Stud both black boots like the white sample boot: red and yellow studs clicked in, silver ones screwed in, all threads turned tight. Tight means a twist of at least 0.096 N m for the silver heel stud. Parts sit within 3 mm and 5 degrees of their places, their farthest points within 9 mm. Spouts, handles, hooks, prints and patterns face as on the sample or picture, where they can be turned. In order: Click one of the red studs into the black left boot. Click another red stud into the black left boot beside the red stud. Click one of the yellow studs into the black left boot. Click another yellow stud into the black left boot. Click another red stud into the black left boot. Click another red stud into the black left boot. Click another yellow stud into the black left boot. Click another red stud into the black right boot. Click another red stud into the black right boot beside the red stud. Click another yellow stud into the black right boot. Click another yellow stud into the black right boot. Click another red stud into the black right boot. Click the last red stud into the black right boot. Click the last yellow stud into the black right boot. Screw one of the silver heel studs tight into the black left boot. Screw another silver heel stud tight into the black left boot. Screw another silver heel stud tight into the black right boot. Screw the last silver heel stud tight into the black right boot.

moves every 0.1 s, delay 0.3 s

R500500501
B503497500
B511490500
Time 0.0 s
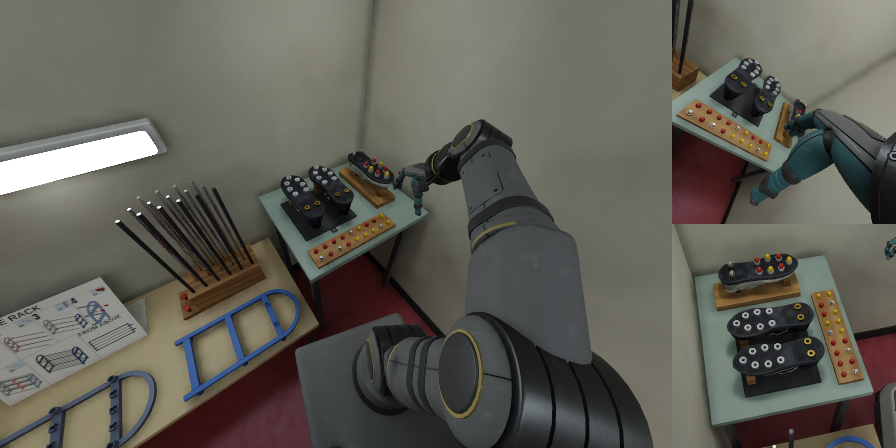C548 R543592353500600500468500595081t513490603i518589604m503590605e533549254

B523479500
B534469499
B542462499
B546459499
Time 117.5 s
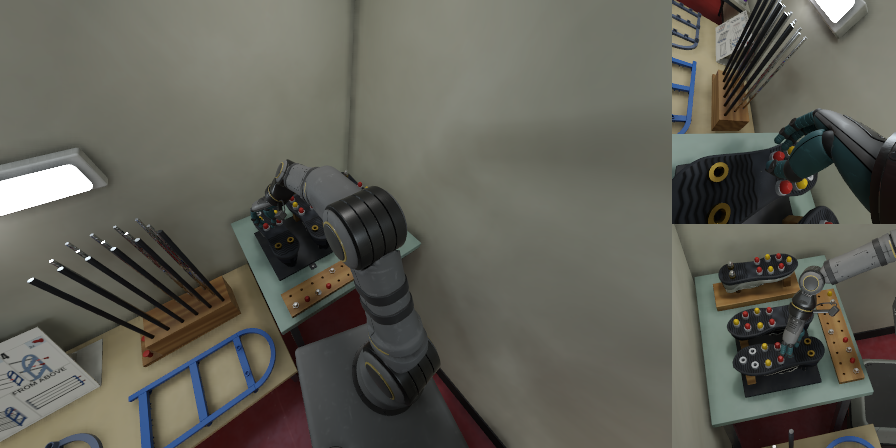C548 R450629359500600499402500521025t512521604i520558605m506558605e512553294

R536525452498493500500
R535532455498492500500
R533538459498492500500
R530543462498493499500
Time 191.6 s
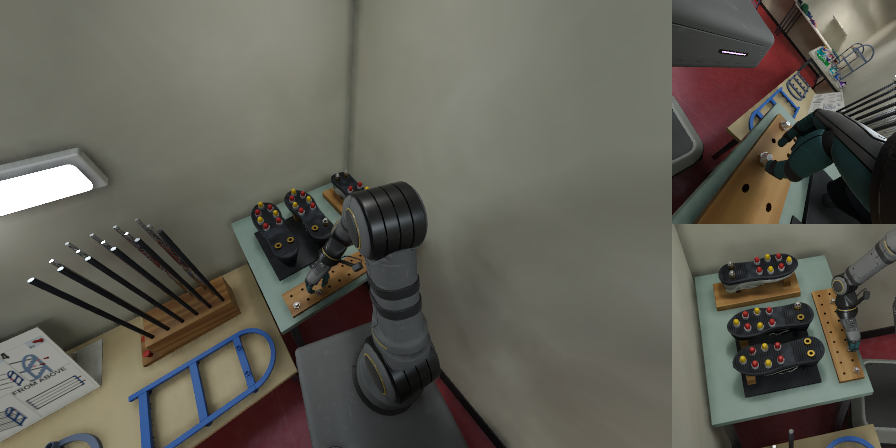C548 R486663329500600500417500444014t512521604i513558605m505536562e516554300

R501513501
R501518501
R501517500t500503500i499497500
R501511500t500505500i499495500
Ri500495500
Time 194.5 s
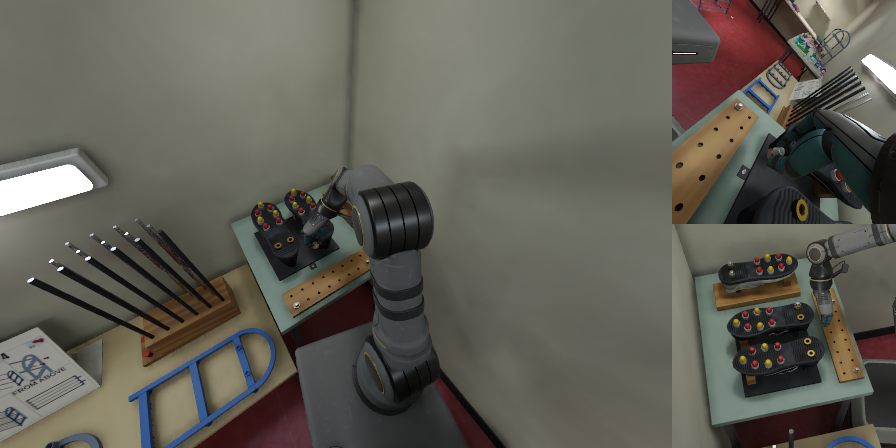C548 R484635357500600500410500457006t513527604i513552605m506538553e517555302

R499514514
hold
hold
R500500500
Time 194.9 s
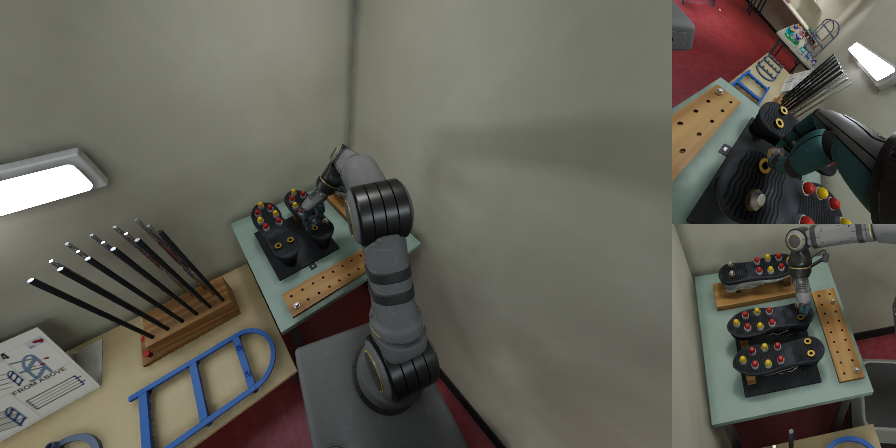C548 R482633370501600499408500462006t513527604i513552605m506538553e516561310

hold
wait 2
R501503501
R501506502
R501509502500501500500
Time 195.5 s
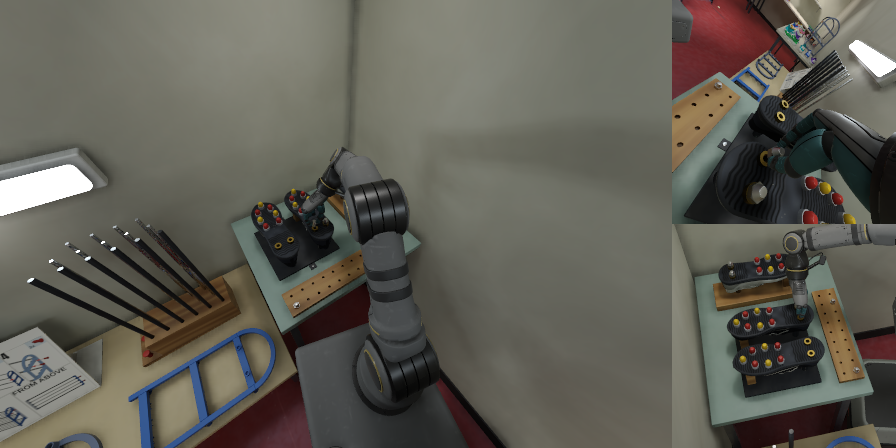C548 R482634371500600500408500462006t513527604i513552605m506538553e516561311

R500509501
hold
hold
hold
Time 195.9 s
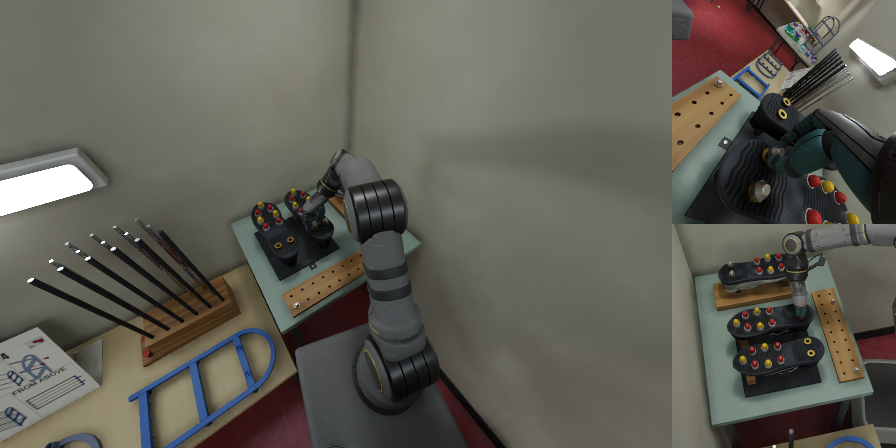C548 R482637371500600500407500462006t513527604i513552605m506538553e515562312

hold
hold
R501501500
hold
R500501500
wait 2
R500501500500521500500e499490486
R500501500500542500500
R500500500500558500500
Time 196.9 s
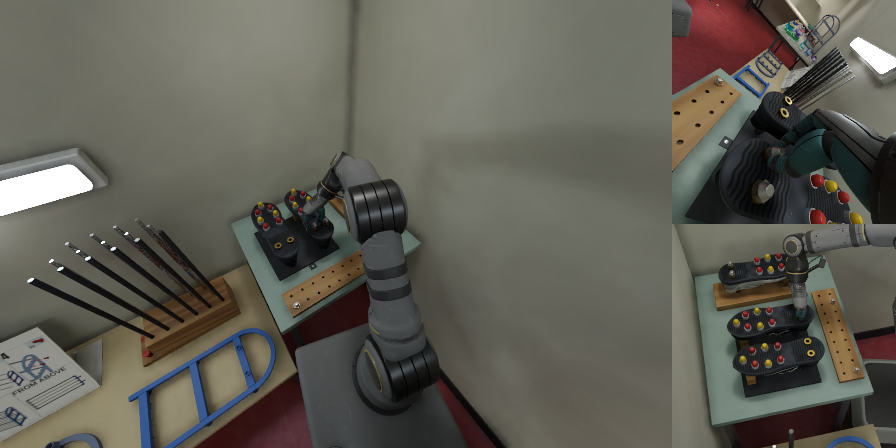C548 R482637371500600500407500462006t513527604i513552605m506538553e515562312

R501501500500562500500
R500501500500563500500
R501501500500562500500
R501501500501556500500
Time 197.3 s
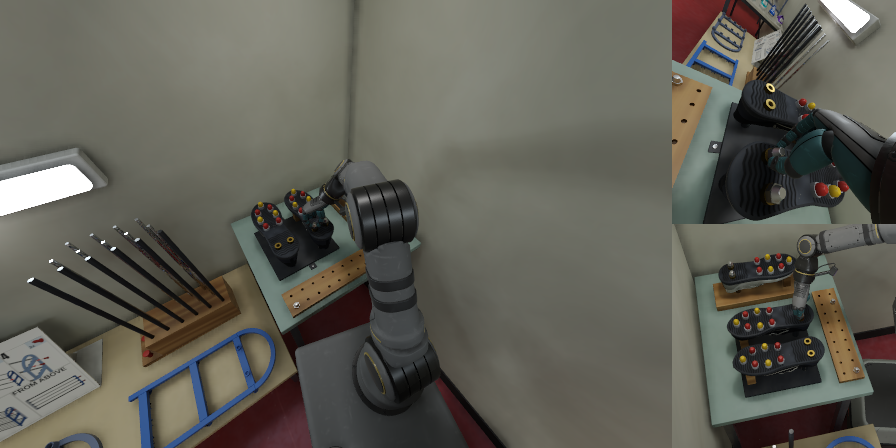C548 R482637371501600500402501518006t512526604i513551605m506538553e517554301

R501501500501548500500
R500501500501543500500e490496480
R500501500500540500500
R500502500500540500500
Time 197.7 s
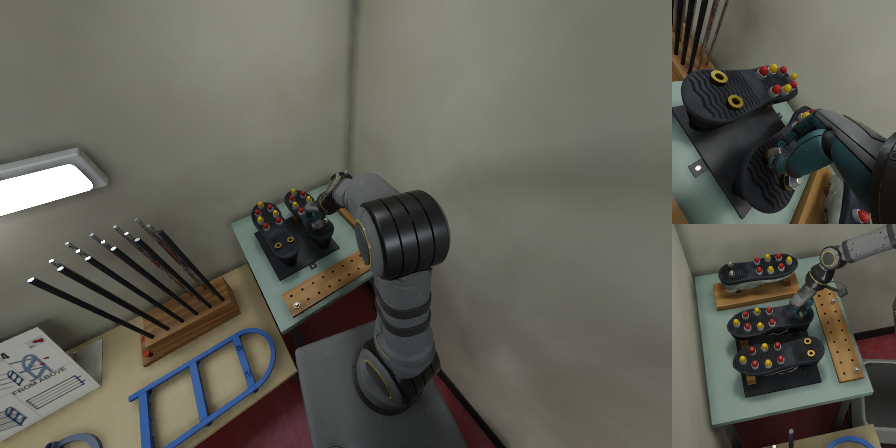C548 R483637371501600500436501576005t511527604i513552605m506538553e519549289

R500502500500540500500t504511496
R500502500500545499500
R500500501500553499500
R500500501501559499500
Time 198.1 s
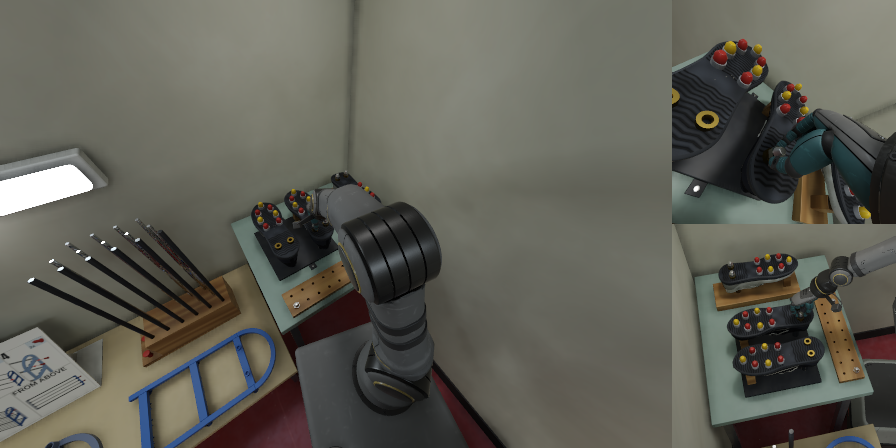C548 R482638371499600499479501598005t511527604i513552605m506538553e510550282

R499500501501563499500
R499500501501563499500
R499500501500563499500
R500500501500563499500
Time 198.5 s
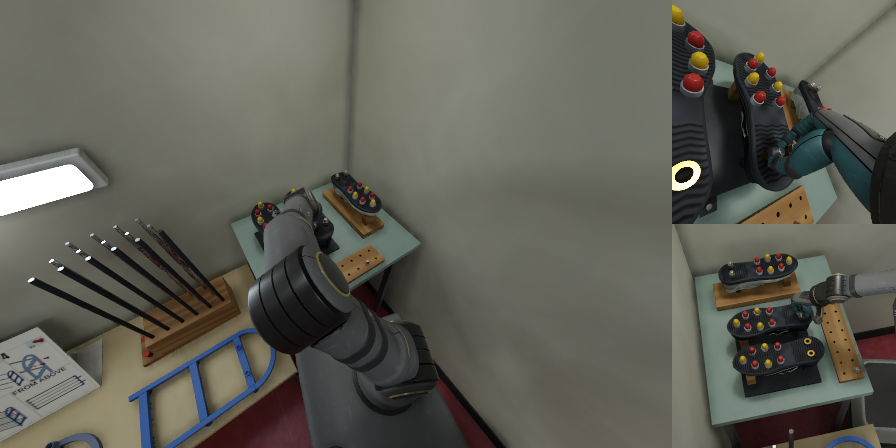C548 R483637371499600500543501590005t513527604i513552605m506538553e486563274

R500501500499563499500
R500501500499564500500
R500501500499564500500
R500501501499563500500
